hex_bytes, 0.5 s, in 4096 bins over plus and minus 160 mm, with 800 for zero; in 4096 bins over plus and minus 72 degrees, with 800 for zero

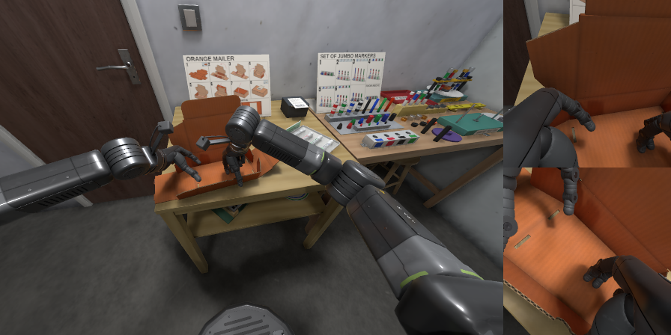R -44 437 385, 14 95 -28, -43 31 85, 81, tips 14 -2 124, 24 93 125, 5 93 125, -10 40 66, -21 39 60. L -169 405 400, 63 75 18, 41 -13 -90, 96, tips 15 36 106, 21 -65 126, 1 -122 123, -15 -130 110, -36 -120 90. Base. Head -12 36. Camera 1268, 3 71 70, 100 -4 0

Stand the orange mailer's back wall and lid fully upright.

8008008008008008002698108197F38008197F781281A7F58008008008008008007FD7F97FF8017FD80200080080080080080080083D7BD7BD8008008008008008008018007FF800800
